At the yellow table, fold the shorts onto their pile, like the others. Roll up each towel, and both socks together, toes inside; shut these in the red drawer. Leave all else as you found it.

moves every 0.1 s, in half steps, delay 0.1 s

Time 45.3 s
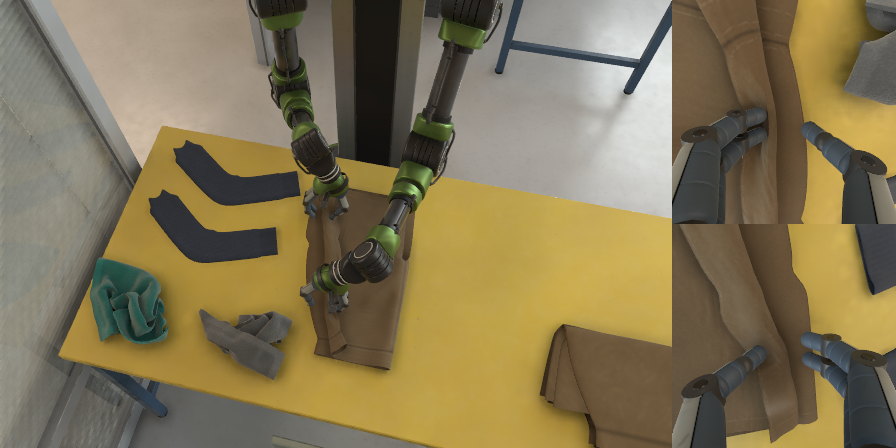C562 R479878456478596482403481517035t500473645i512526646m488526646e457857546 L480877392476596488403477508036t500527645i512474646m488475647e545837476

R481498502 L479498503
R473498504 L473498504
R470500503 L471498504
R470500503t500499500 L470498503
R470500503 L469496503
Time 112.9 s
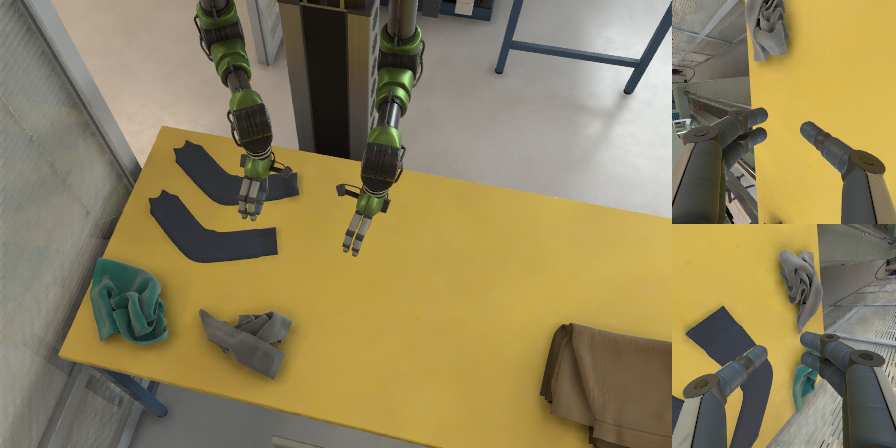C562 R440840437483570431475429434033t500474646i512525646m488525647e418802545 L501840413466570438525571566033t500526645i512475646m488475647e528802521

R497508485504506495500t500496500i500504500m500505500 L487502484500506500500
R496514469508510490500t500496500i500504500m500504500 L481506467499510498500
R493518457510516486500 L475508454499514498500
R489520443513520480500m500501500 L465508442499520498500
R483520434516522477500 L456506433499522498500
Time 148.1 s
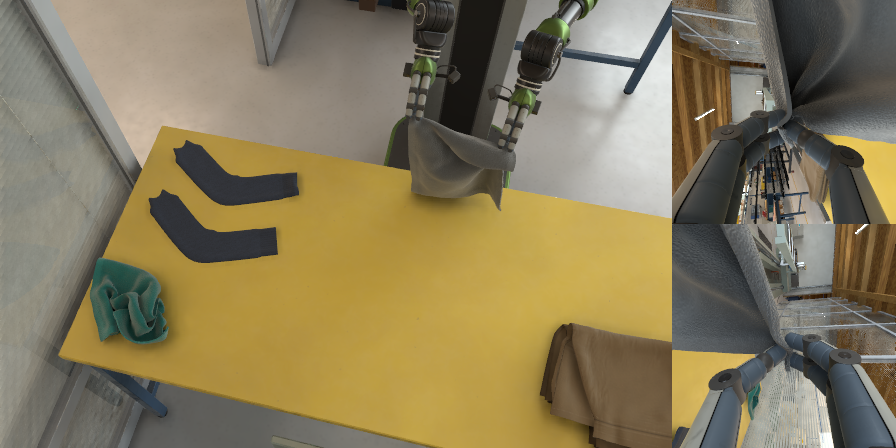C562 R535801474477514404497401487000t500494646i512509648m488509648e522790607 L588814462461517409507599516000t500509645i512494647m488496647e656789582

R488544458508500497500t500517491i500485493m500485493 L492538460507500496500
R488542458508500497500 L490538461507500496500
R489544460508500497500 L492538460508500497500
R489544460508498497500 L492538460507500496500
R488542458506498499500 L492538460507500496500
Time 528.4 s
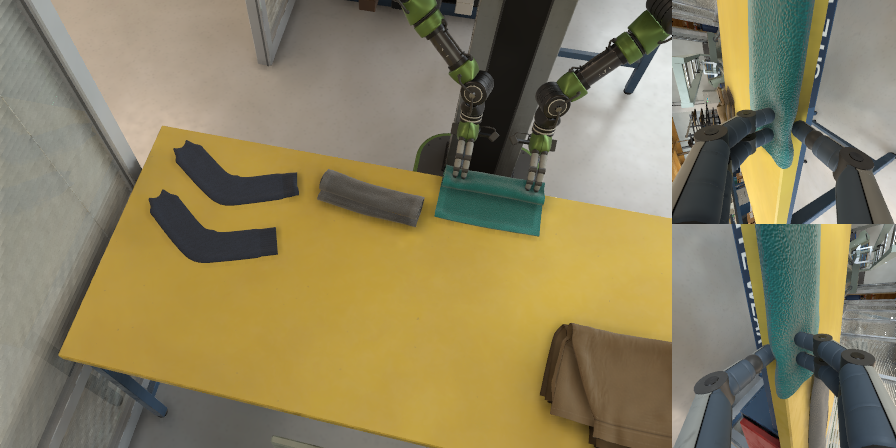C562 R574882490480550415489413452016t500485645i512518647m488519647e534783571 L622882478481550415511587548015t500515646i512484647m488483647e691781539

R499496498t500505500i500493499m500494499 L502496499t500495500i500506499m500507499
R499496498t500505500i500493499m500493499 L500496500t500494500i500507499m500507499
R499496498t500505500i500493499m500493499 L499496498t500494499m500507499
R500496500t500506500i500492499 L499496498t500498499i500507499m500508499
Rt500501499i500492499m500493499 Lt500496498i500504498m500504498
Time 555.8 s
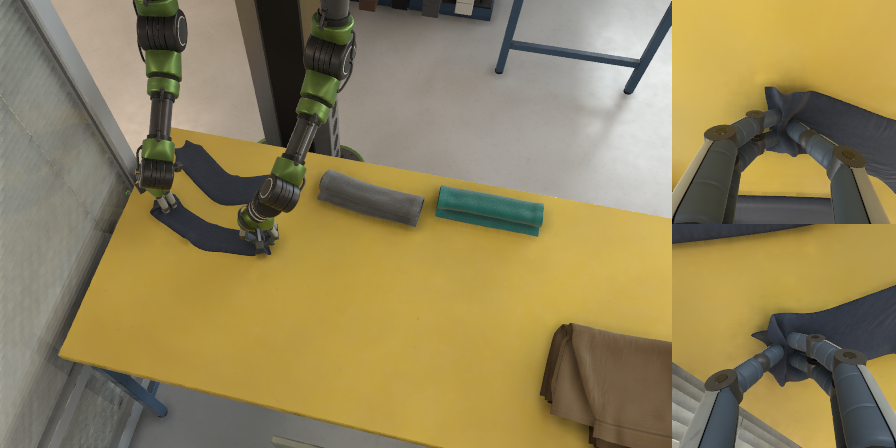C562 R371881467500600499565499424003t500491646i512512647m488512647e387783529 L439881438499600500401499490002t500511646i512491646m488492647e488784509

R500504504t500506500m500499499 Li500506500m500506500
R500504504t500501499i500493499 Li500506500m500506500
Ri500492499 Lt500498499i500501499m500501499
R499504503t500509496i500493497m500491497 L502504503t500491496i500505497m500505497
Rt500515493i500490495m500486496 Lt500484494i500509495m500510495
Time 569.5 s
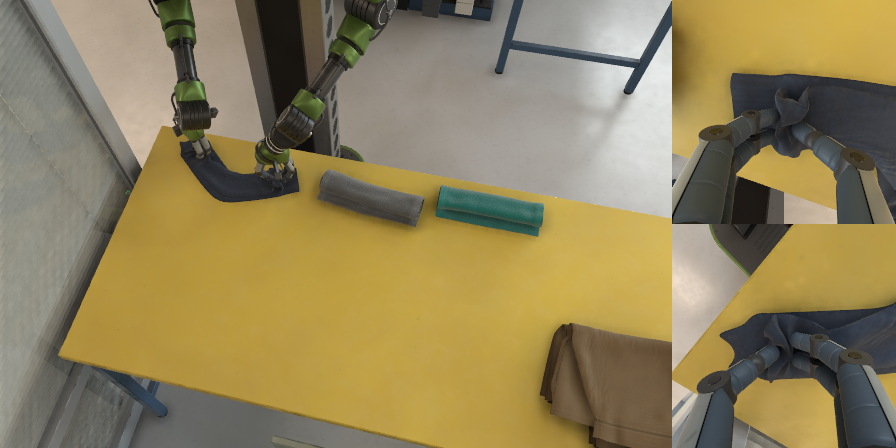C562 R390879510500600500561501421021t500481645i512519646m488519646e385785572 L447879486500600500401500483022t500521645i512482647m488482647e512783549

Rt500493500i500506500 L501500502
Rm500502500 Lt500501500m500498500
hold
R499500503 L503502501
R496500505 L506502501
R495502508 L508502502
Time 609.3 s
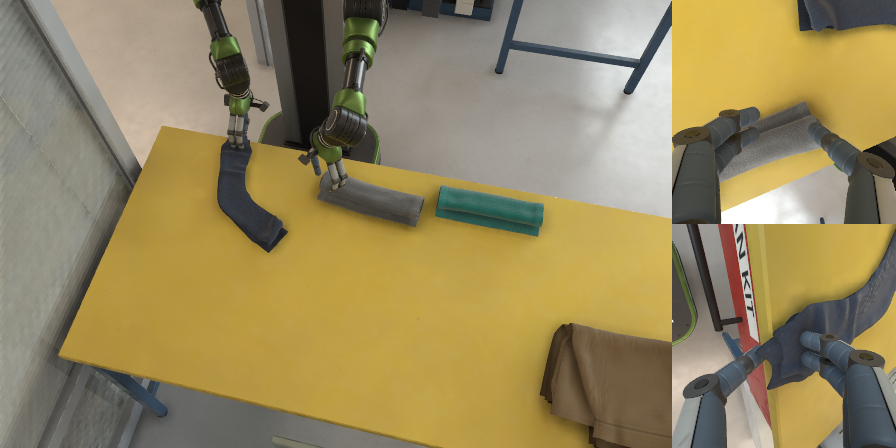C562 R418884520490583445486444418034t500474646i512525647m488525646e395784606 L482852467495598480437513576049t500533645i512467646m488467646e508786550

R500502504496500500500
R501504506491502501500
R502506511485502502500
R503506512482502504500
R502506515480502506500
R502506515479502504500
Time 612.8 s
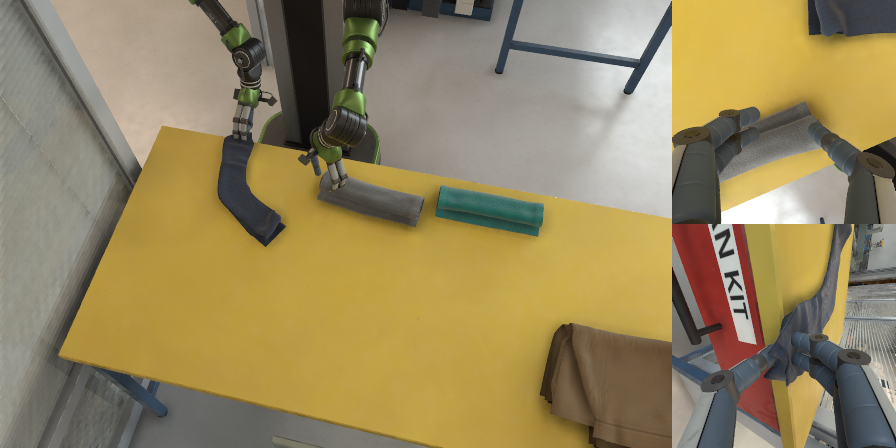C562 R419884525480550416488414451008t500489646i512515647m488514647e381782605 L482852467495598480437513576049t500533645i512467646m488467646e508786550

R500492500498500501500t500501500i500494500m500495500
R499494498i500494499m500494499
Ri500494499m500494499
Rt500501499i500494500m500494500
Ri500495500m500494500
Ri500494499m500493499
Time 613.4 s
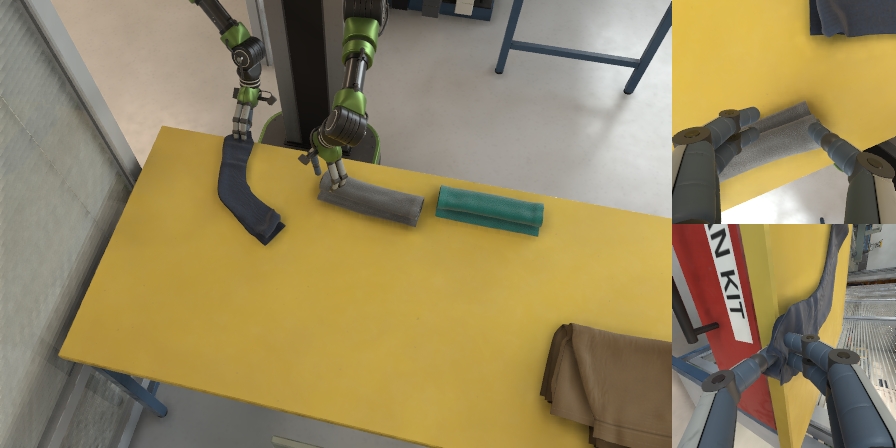C562 R419883525480550416489413451003t500487646i512507648m488507648e380782606 L482852467495598480437513576049t500533645i512467646m488467646e508786550

Rt500503499i500497499m500497499
R500500500t500508497i500494497m500494497
Rt500513494i500490495m500490495
Rt500518491i500486493m500486493
Rt500518492m500486493
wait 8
R499498498504500500500
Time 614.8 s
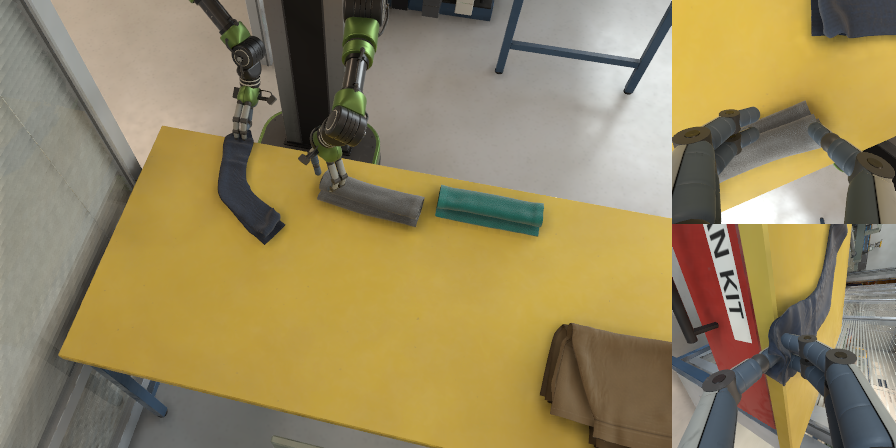C562 R419883525480550415489413452000t500490645i512505646m488506647e380782606 L483852467495598480437513576049t500533645i512467646m488467646e508786550

R501494497511500498500
R500488496520500494500t500515493i500488495
R499482494528500492500t500511496i500491497m500490496
R499478491534500490500t500506497i500495498m500493497
R501476490536500489500t500505498i500496498m500494498
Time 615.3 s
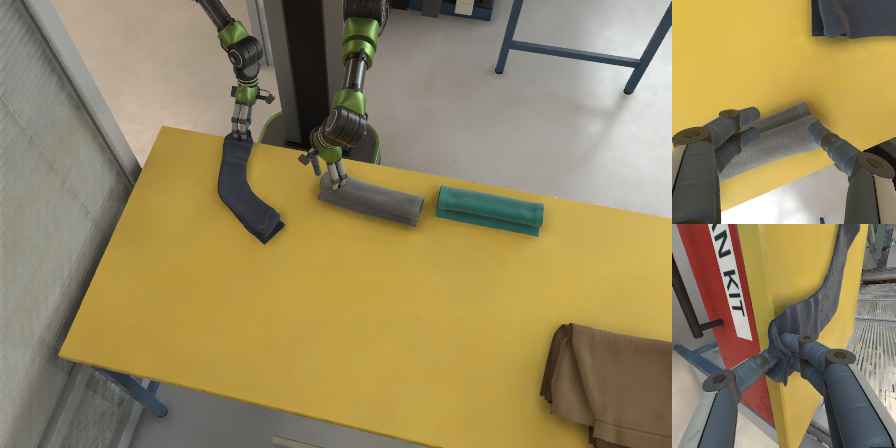C562 R418881524482560422487420441000t500490645i512504647m488506647e382782609 L482852467495598480437513576049t500533645i512467646m488467646e508786550

R500476488536500489500
R500476488537500491500t500507498i500495498
R499476487537500491500t500507497m500493497
R499476484539500490500t500508497i500494498
R498480482539500490500t500509496i500493497m500492496
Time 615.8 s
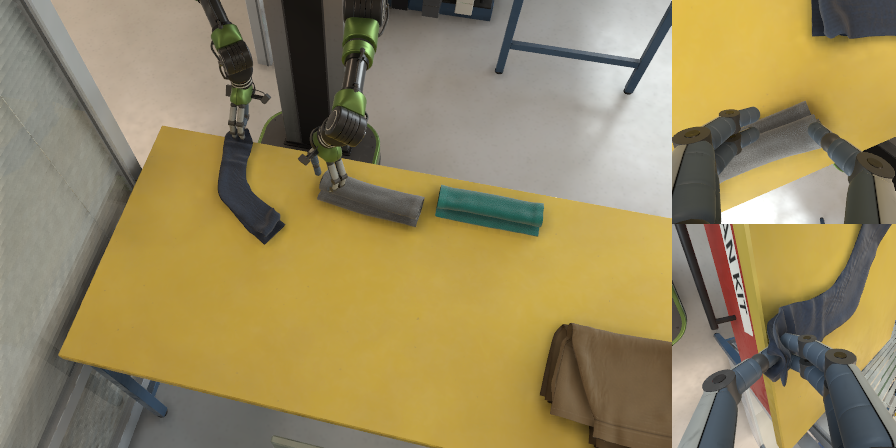C562 R418877522486580441482440422000t500490645i512505647m488506647e390782611 L482852467495598480437513576049t500533645i512467646m488467646e508786550

R498482478539500490500t500510496i500492497m500491496
R495486477537500491500t500511495i500492496
R495490477539500490500t500512495i500491496m500490496
R496494474539500490500t500512494m500490495
R496498474541500491500t500513494i500490496m500489495
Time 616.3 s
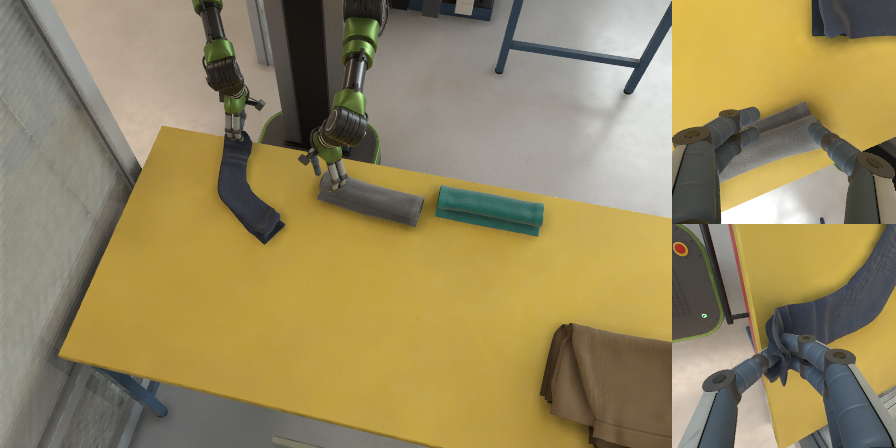C562 R418874517493595468479467408000t500490645i512504646m488505647e399786598 L483852467495598480437513576049t500533645i512467646m488467646e508786550

R495498473540500492500t500514493i500490495
R495498473539500490500t500515493i500489495m500488495
R496498474534500490500m500487494
R494500475531500493500t500516492i500488494
R496504479527500495500
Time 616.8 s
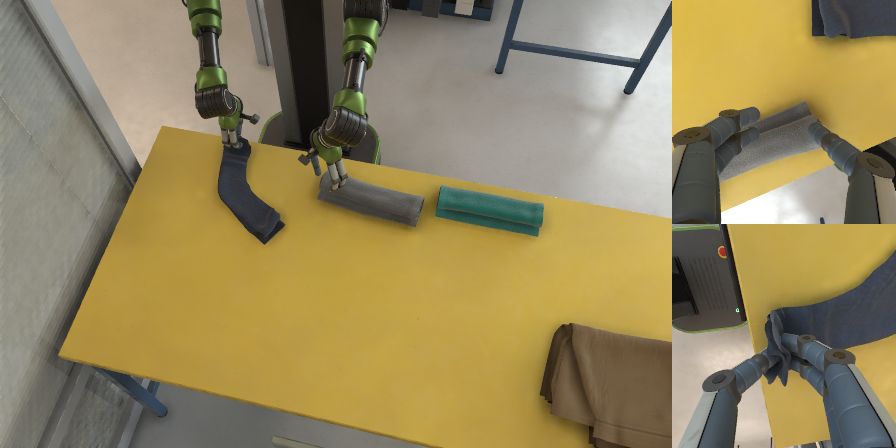C562 R417874513499600492478492403000t500490645i512504646m488505647e403787582 L483852467495598480437513576049t500533645i512467646m488467646e508786550

R494508480525500494500
R497510480521500496500
R497512483518500496500
R497512488514500496500
R497508492
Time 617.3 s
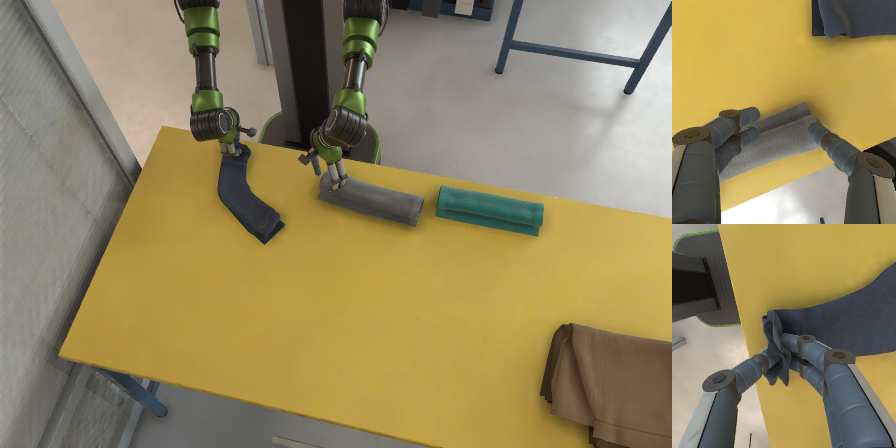C562 R416876509502600509478509403000t500490645i512504646m488505647e404784565 L483852467495598480437513576049t500533645i512467646m488467646e508786550

R500504496504500500500
hold
hold
hold
hold
hold
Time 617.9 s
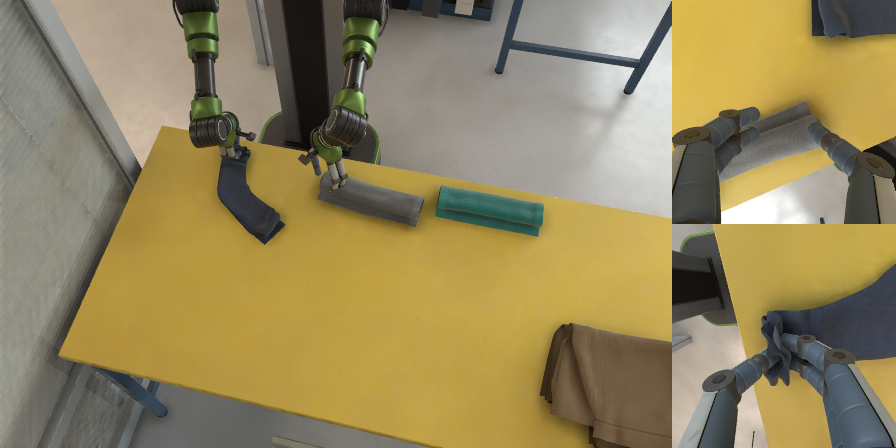C562 R416877508503599512478512403000t500490645i512504646m488505647e404783560 L483852467495598480437513576049t500533645i512467646m488467646e508786550

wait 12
Rt500514493i500490495m500489494
Rt500504497i500500498m500499498
Rt500491500i500514500m500513500
Rt500484500i500520500m500519500
Rt500483501i500521501m500520500
Rt500490501i500512501m500512501
Ri500505500m500505500
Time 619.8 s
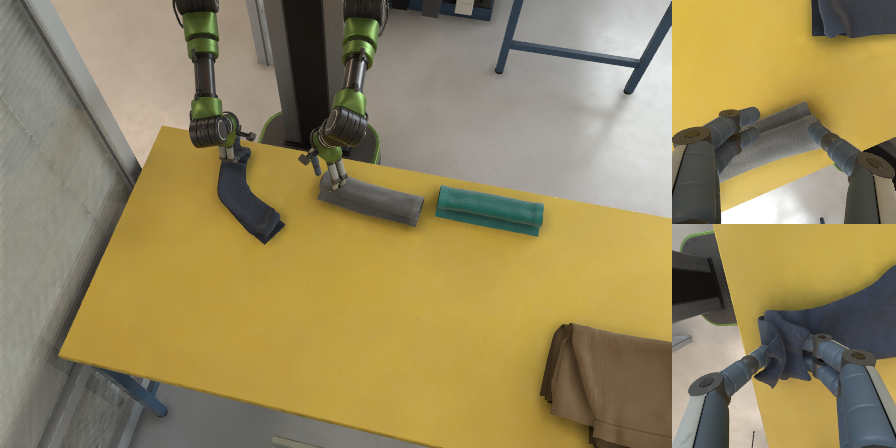C562 R416877508503599512478512403031t500475645i512523646m488523646e404783560 L483852467495598480437513576049t500533645i512467646m488467646e508786550

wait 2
R498500501
hold
R499500498
R499500498
R500498496
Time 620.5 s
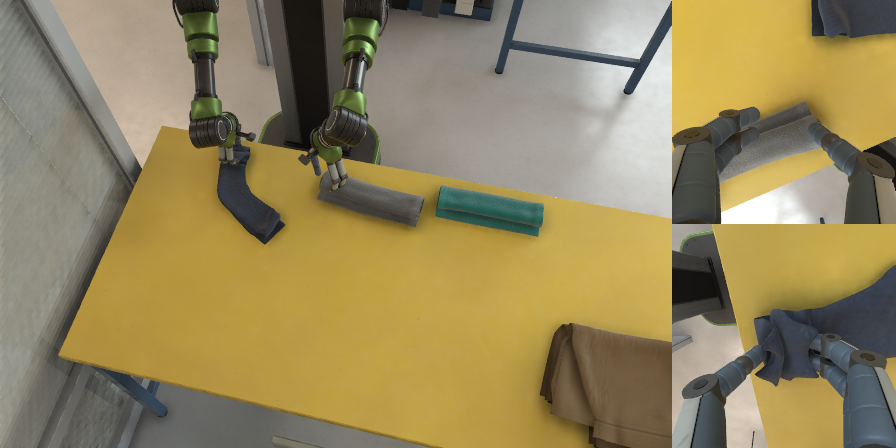C562 R416877507503599512478512403035t500473646i512525646m488525646e404783559 L483852467495598480437513576049t500533645i512467646m488467646e508786550

R499498494
R499498494
R497500492
R497500488
R494500483497500499500
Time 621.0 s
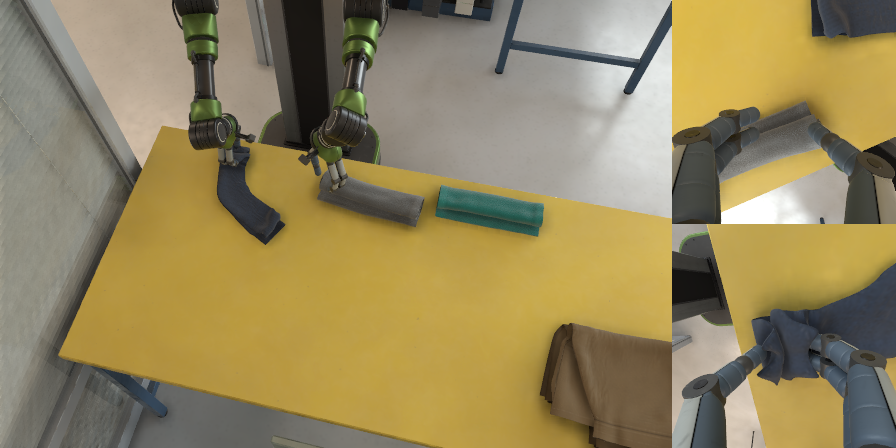C562 R416877506503599512478512403035t500473646i512525646m488525646e404782558 L483852467495598480437513576049t500533645i512467646m488467646e508786550

R492500476494500501500
R492500472494500501500t500501500i500500501
R492500472492500503500
R493500474492500503500
R494502480i500499500
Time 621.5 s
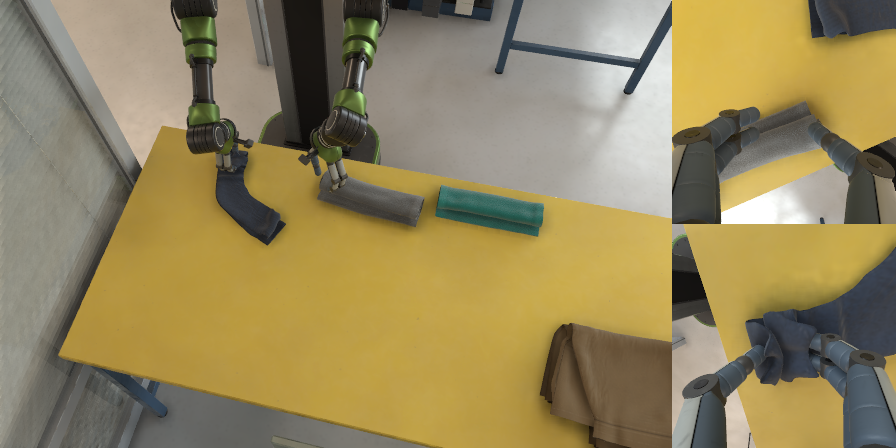C562 R415878501502600509478509403035t500474646i512526647m488525646e404781554 L483852467495598480437513576049t500533645i512467646m488467646e508786550

R496500486494500501500
hold
R499496498496500500500
R499494503
R500492504497500499500
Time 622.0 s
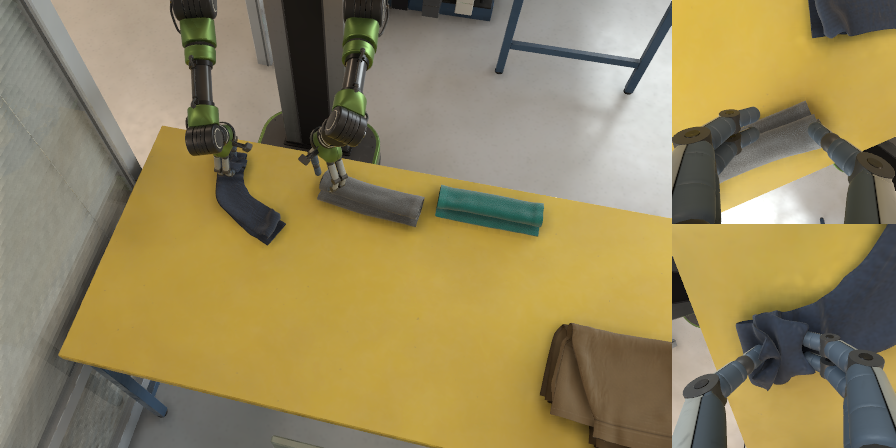C562 R414878498501600505478505403034t500474646i512525647m488526646e404781553 L483852467495598480437513576049t500533645i512467646m488467646e508786550

R500490504
R501488506498500501500
R501488506497500502500
R501486506
R501488506496500500500
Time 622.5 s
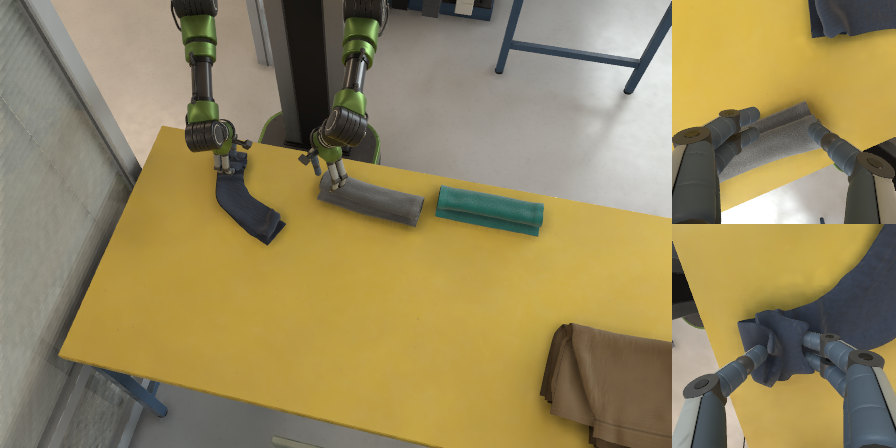C562 R414876498501600503478503403034t500474646i512525647m488526646e404782557 L483852467495598480437513576049t500533645i512467646m488467646e508786550

R502488511496500500500
R502488515494500501500
R504488518494500501500
R504488526492500503500
R506488529489500502500
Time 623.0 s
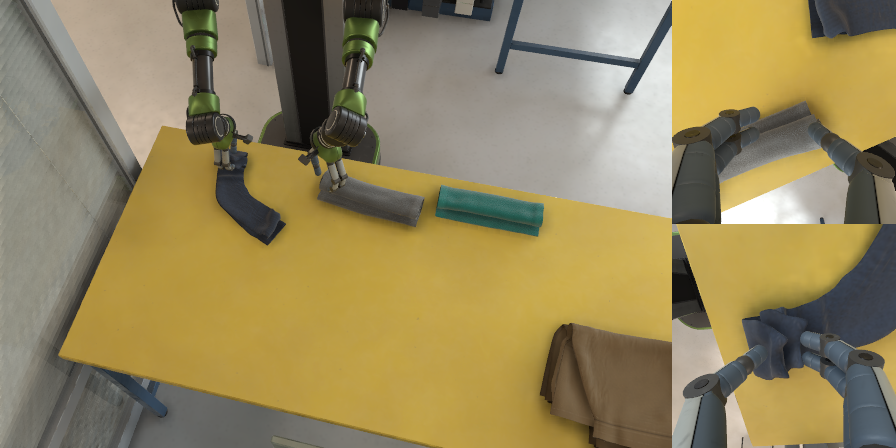C562 R415873500500600499477499403034t500474646i512525647m488526646e404784564 L483852467495598480437513576049t500533645i512467646m488467646e508786550

R508486535488500503500
R508486540488500503500
R508486542488500503500
R509488541488500503500
R508490535489500502500
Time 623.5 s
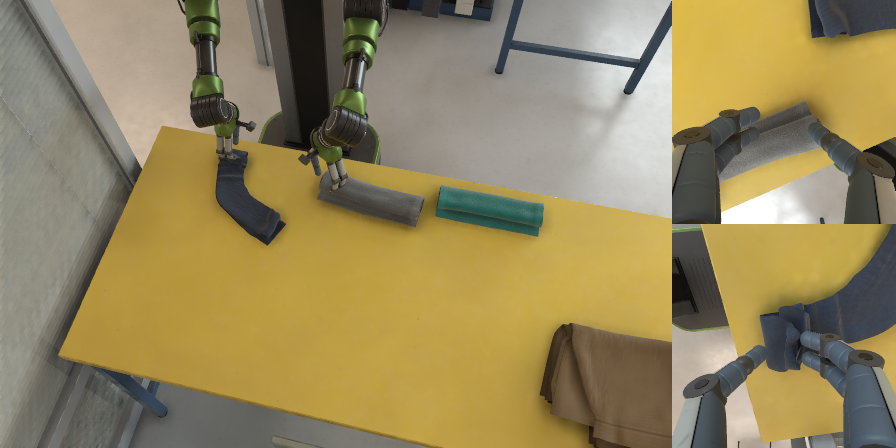C562 R416871507498600491478491403034t500474646i512525647m488526646e403786578 L483852467495598480437513576049t500533645i512467646m488467646e508786550

R506492525491500501500
R502496515496500500500
hold
hold
hold
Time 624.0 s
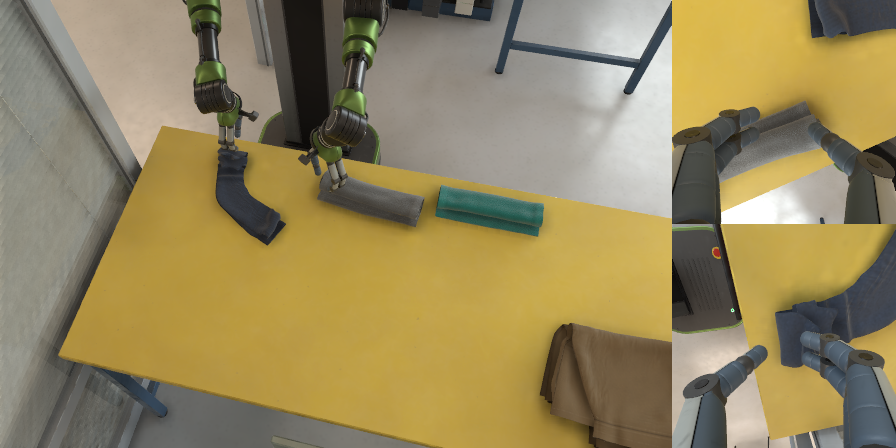C562 R417870511497599486478486404034t500474646i512525647m488526646e403787583 L483852467495598480437513576049t500533645i512467646m488467646e508786550

hold
hold
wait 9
R498506497t500498500i500501500
R495512492t500497500i500503500m500502501
R494518487
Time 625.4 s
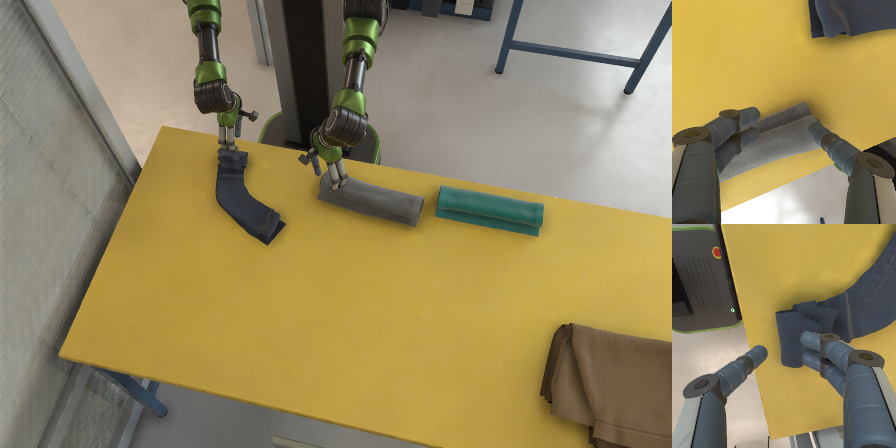C562 R417870511497599487478486403034t500474646i512525647m488526646e403787583 L483852467495598480437513576049t500533645i512467646m488467646e508786550

R494522487m500502500
R495522489
R496524493
R499524498
R500524500
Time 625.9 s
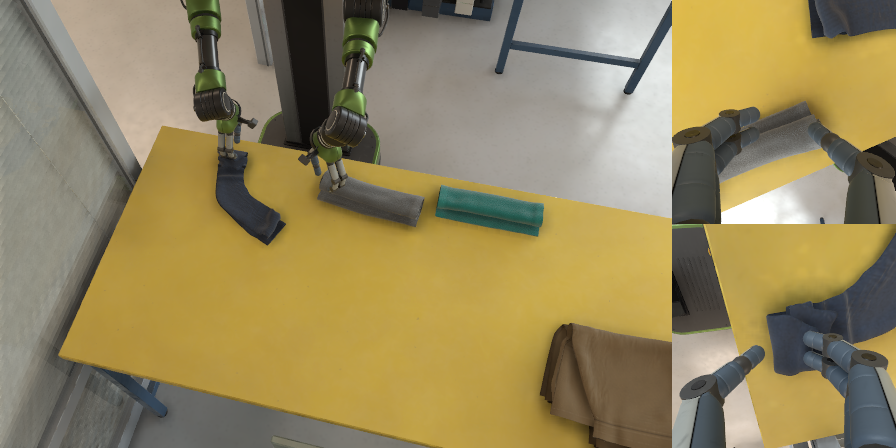C562 R416875508497599487478486403039t500471646i512528647m488528647e403786579 L483852467495598480437513576049t500533645i512467646m488467646e508786550

R500524500
R500522500
R499516503
hold
hold
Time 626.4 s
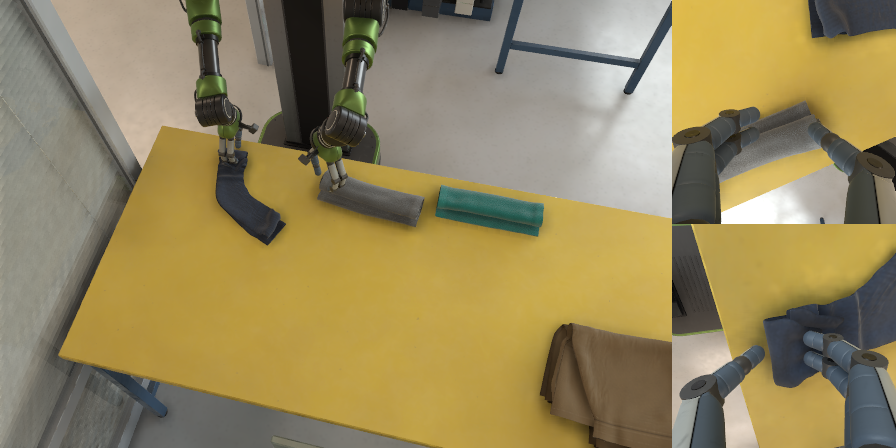C562 R416879508497599487478486403040t500471646i512528647m488528647e403786577 L483852467495598480437513576049t500533645i512467646m488467646e508786550

hold
hold
Ri500499499
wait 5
R501500502i500500501
hold
hold
R500500507
R501500513
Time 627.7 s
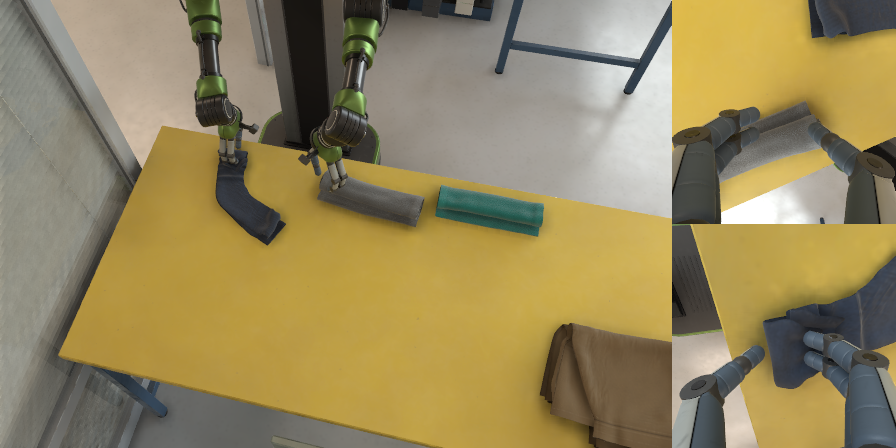C562 R416880508497599486478486404040t500471646i512528647m488528646e403786577 L483852467495598480437513576049t500533645i512467646m488467646e508786550

R504500521
R506500529i500499500
R507500533
R506500536
R505500535498500501500
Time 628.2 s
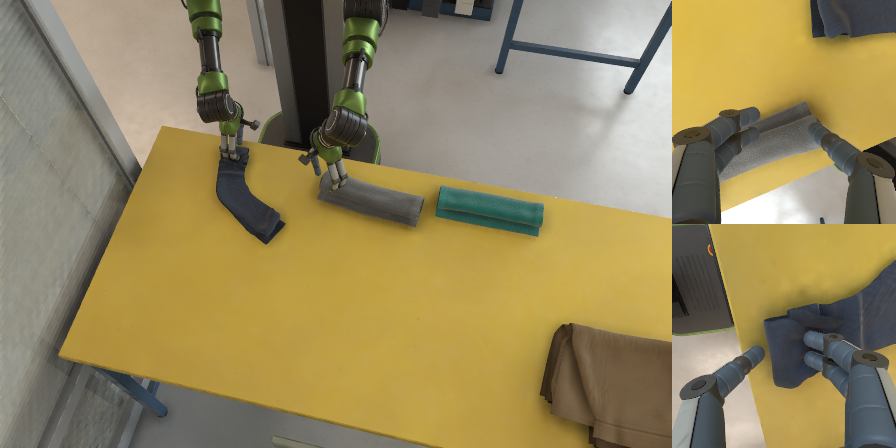C562 R416880513497599486478486404040t500471646i512528647m488528646e403787582 L483852467495598480437513576049t500533645i512467646m488467646e508786550

R506502532m500500501
R505502527498500501500
R505502523497500502500
R504504521492500503500i500498499m500499500
R504506518484500505500
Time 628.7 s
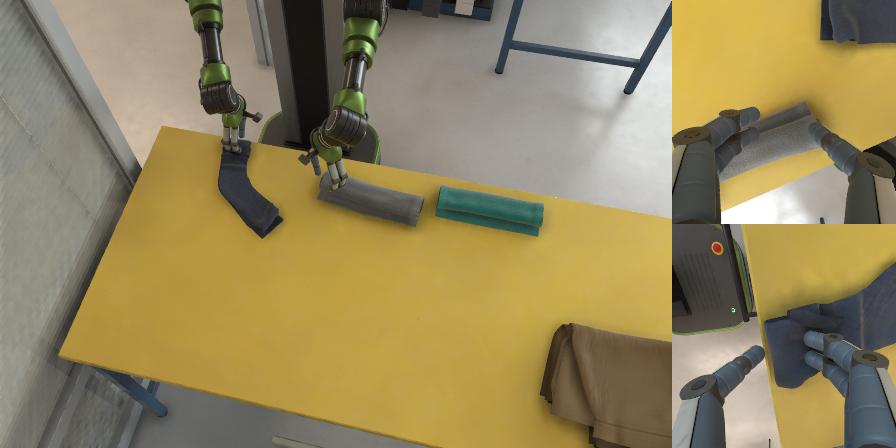C562 R417880518496599484478484404040t500471646i512528647m488529647e402787588 L483852467495598480437513576049t500533645i512467646m488467646e508786550

R503508517477500505500
R502508515471500506500
R502508515467500507500m500498499
R502510515467500507500i500499500
R502510515467498507500
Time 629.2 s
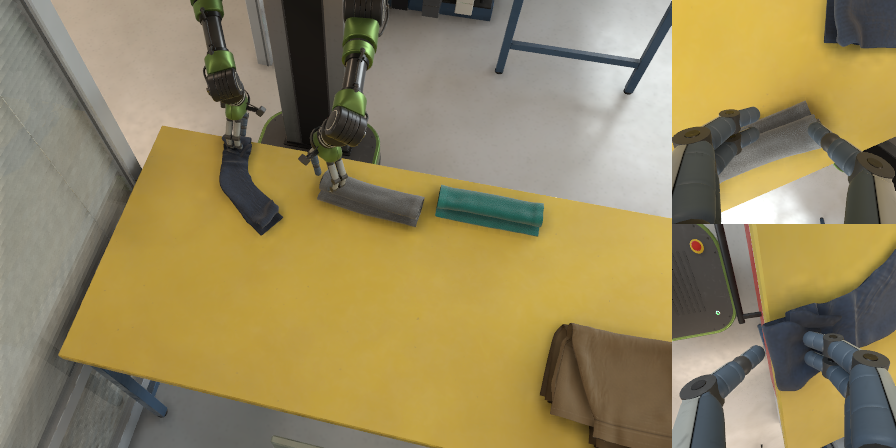C562 R418881521492595469478468408040t500471646i512528646m488528647e399786597 L483852467495598480437513576049t500533645i512467646m488467646e508786550

R502510515467500507500
R502510515468500509500
R502510515467500507500
R502510515465500508500
R502510515465500508500
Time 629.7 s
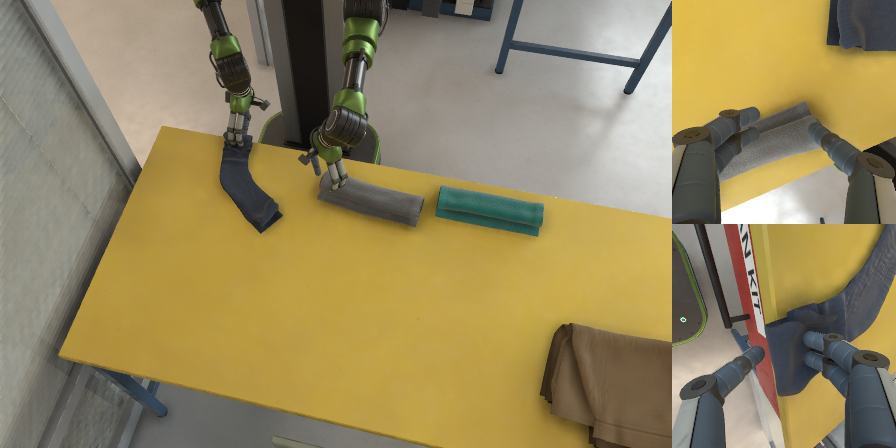C562 R418883523487584448481446418039t500471646i512528646m488528646e394784607 L483852467495598480437513576049t500533645i512467646m488467646e508786550

R502510515466500510500i500499501
R501510513468498509500m500499500
R503508512468498509500
R503508512467500507500
R503508512468500506500i500498499
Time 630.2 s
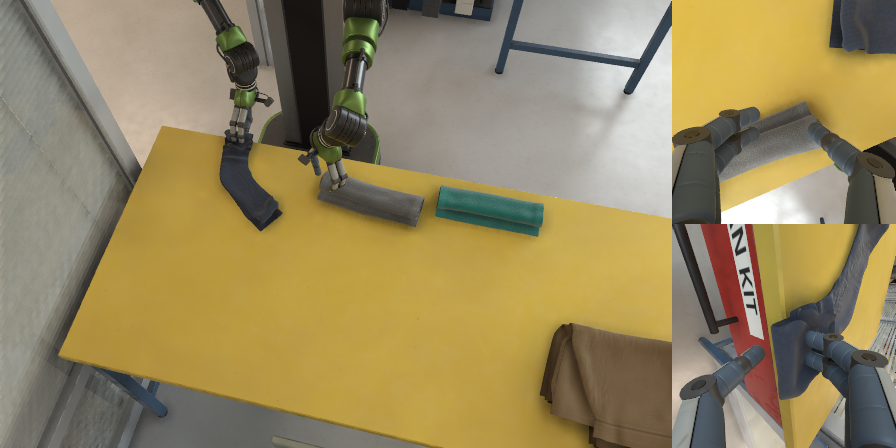C562 R418885525483568429485427434040t500471646i512529647m488528647e386782610 L482852467495598480437513576049t500533645i512467646m488467646e508786550

R502508511471500506500
R503506508477498505500
R503504505483498503500
R503502505
R502500503496500500500
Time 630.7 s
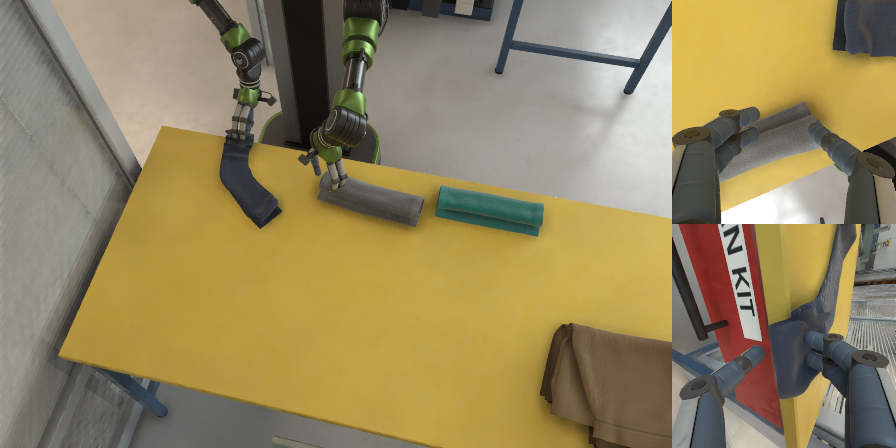C562 R419886526481551416489414450040t500471646i512528647m488528647e381782605 L482852467495598480437513576049t500533645i512467646m488467646e508786550

hold
hold
hold
R501498502t500505500i500495500m500495500
R500496500
R500494500t500506500i500495500m500495500
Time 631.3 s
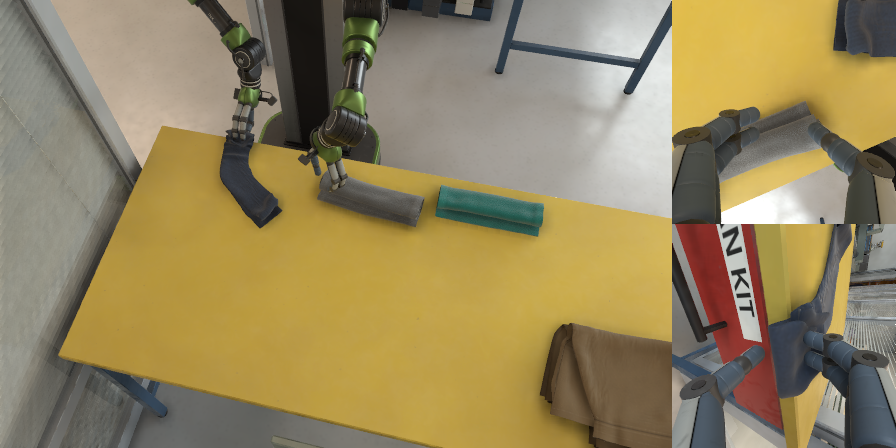C562 R419886526481550416489414451038t500472646i512527647m488527647e380782605 L482852467495598480437513576049t500533645i512467646m488467646e508786550

R499494498t500506500i500494500m500495500
R499494498t500506500i500494500m500495500
R499494498t500506500i500494500m500494500
R499492498t500506500i500493500m500494500
Rt500506500i500493500m500494500
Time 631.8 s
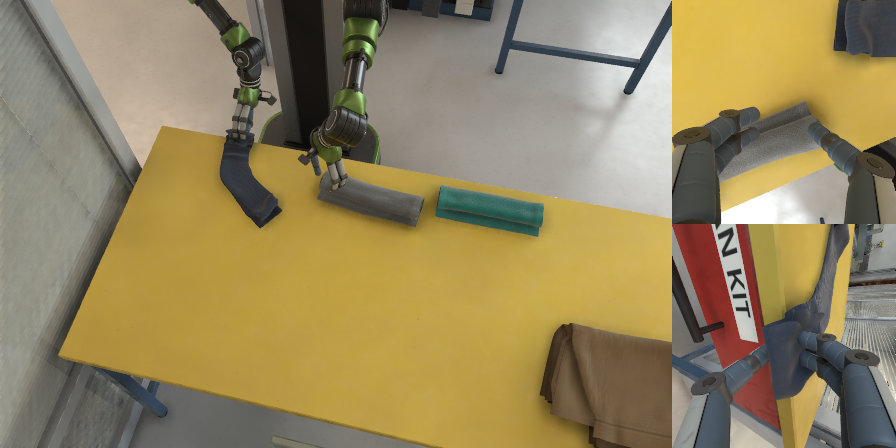C562 R419884526481550416489414451023t500481646i512522647m488522647e380782605 L482852467495598480437513576049t500533645i512467646m488467646e508786550

R500492500t500506500i500493499m500493499
R500492500t500506500i500492499m500493499
R501492497498500501500t500506500i500492499m500493500
R501494497t500506500i500493499m500494500
R501494497t500506499i500493499m500493499
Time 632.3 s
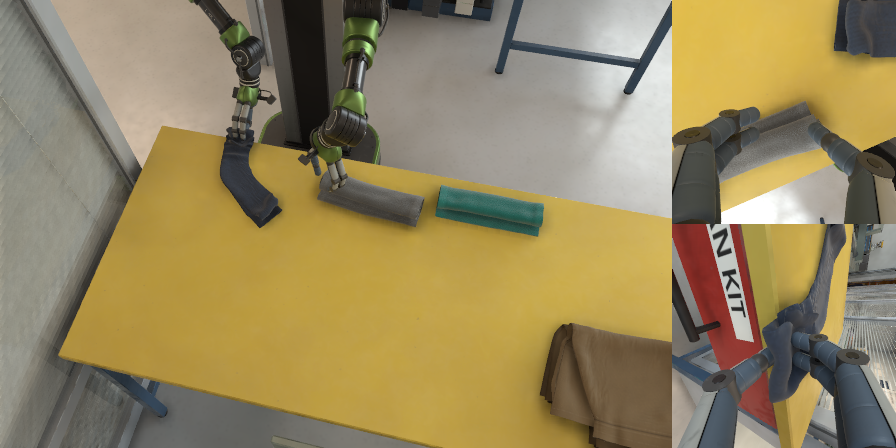C562 R419883525481550416489414451008t500490646i512515648m488515647e380782606 L482852467495598480437513576049t500533645i512467646m488467646e508786550

R501494497t500502499i500492499m500492499
Rm500492499
Ri500492499m500492499
Ri500491499m500492499
Ri500491498m500494498
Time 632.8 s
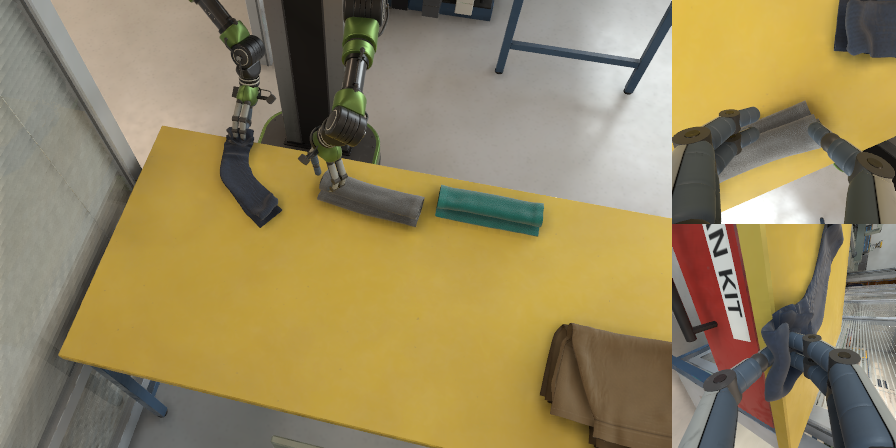C562 R418882525480550416489413451004t500488647i512509649m488509649e380782607 L482852467495598480437513576049t500533645i512467646m488467646e508786550

Rt500510496i500491496m500492496
Rt500516493i500487493m500487494
Rt500521490i500483491m500483492
hold
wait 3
R501496497504500500500
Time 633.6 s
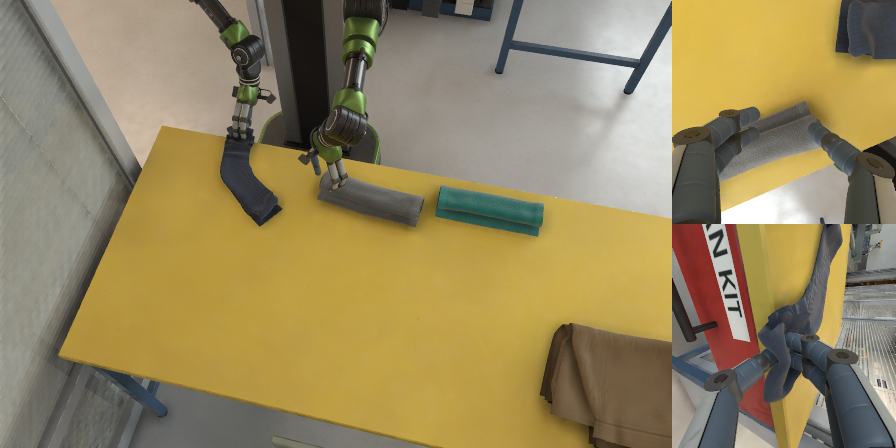C562 R419882525480550415489413451000t500491646i512508648m488508648e380782607 L483852467495598480437513576049t500533645i512467646m488467646e508786550

R500492496511500498500
R499486494518500496500t500517492i500485493m500485493
R497480492524500492500t500513495i500489495m500489495
R498476489528500492500t500508497i500492497m500493497
R499474491532500491500
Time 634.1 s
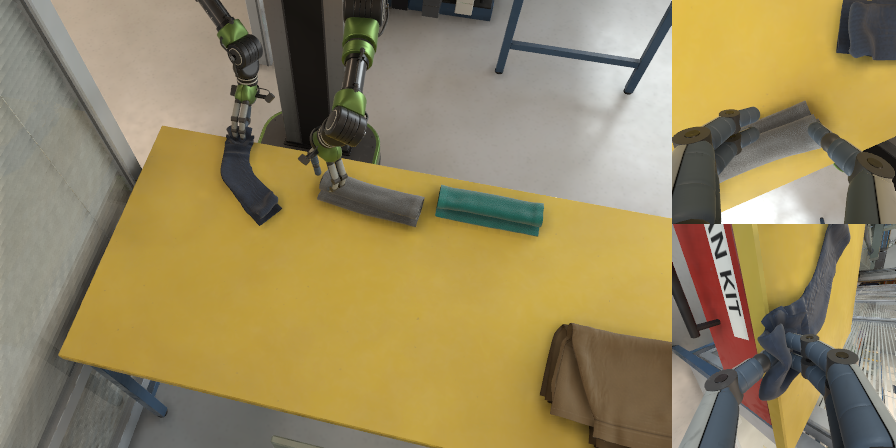C562 R418879524482561423487421441000t500491646i512508648m488507647e382781611 L482852467495598480437513576049t500533645i512467646m488467646e508786550

R501474490534498490500t500509497m500492497
R500476488534498490500t500510496i500491496
R498476485535498492500i500490495m500491496
R498476482535496492500t500511495m500490496
R498476478535496492500t500512494i500489495m500489495
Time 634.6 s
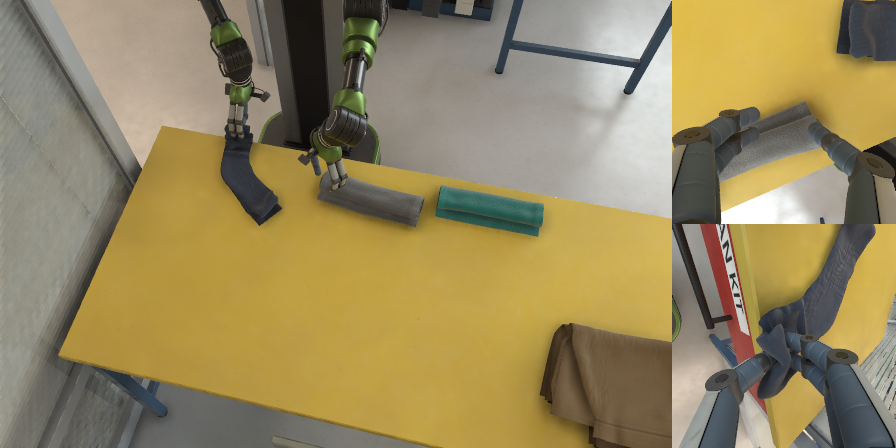C562 R418875522486578438484437424000t500491646i512507647m488507647e389782613 L482852467495598480437513576049t500533645i512467646m488467646e508786550

R497480476535496492500t500513494
R496482474535498492500t500514494i500488495m500488495
R496488474535498492500t500514493i500487494
R495492473536496494500t500515493m500487494
R495494473538496493500t500516492i500486494
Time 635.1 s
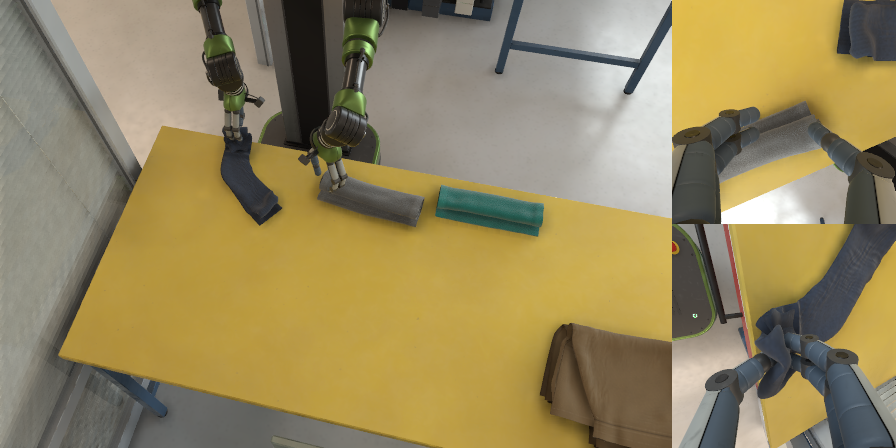C562 R417872516493592462483462409000t500491646i512507647m488507647e399786601 L482852467495598480437513576049t500533645i512467646m488467646e508786550

R495496470538496493500t500517492m500486494
R495498470538496493500t500517491i500485493m500486493
R495500470536496494500
R495500470535496495500
R495500473530498495500
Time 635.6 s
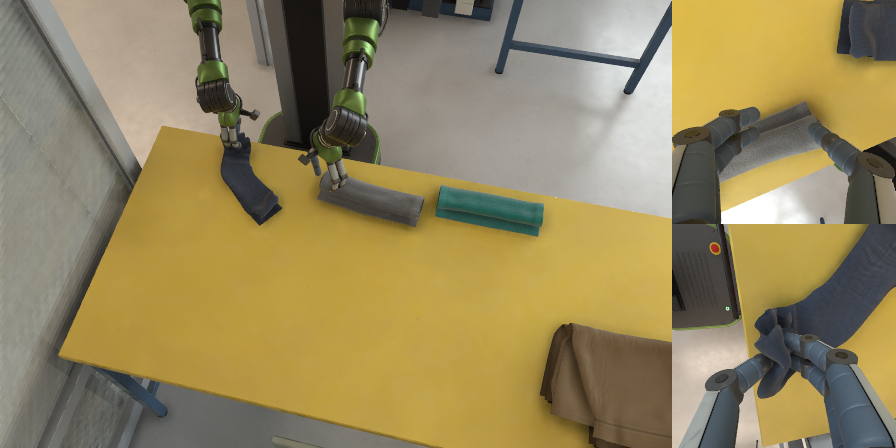C562 R417872511498599486484486402000t500492646i512507647m488506647e402787585 L483852467495598480437513576049t500533645i512467646m488467646e508786550

R496502474527498495500
R495508477524498497500
R496512479522496498500
R497516480520496497500
R497516483517496497500
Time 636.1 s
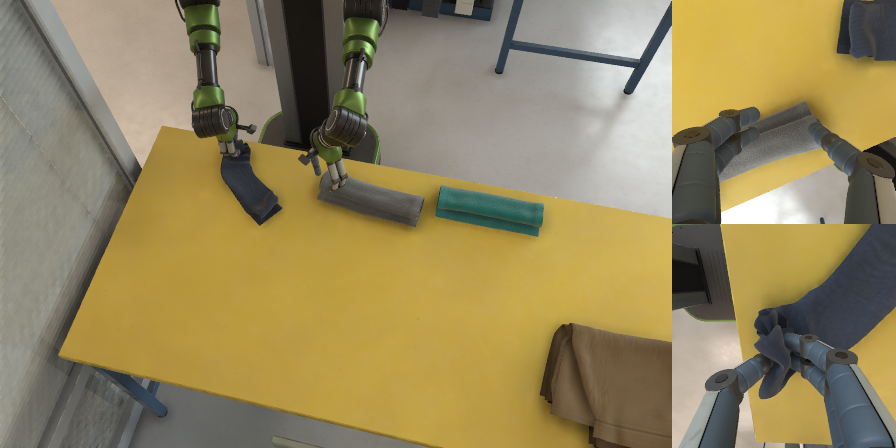C562 R416874506501600505486505401000t500492646i512507647m488506647e404785567 L483852467495598480437513576049t500533645i512467646m488467646e508786550

R497514488512498497500
R497510492
hold
R500502500
hold
